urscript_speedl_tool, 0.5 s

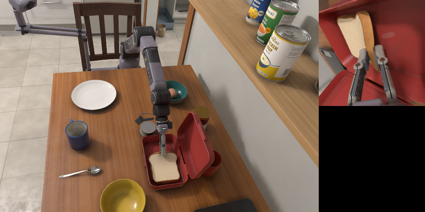R 94 734 481, 13 76 -63, -14 65 75, 9. Camera 779, 8 72 69, 99 -11 0

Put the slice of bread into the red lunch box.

speedl(in_tool([0.000, 0.001, 0.000, 0.00, 0.00, 0.00]), a=5)
rq_move(138)
